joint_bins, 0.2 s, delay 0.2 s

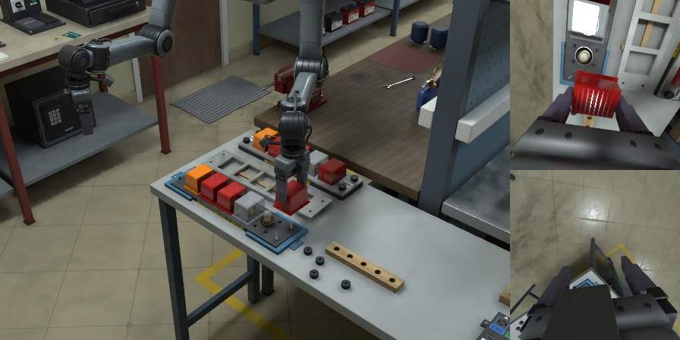R joints 20 1 -2 86 5 -107 35, 540 -246 237, 0 0 -100, -63 -78 0, 94. L joints 1 2 19 95 10 -97 51, 410 397 147, -1 0 -100, -98 19 1, 74. Torso joints 698. Base. Camera 1625 1054 1154, -70 -45 -56, -53 85 -1

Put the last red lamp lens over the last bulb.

128 128 128 128 128 128 128 255 130 127 119 121 130 134 134 194 128 128 128 128
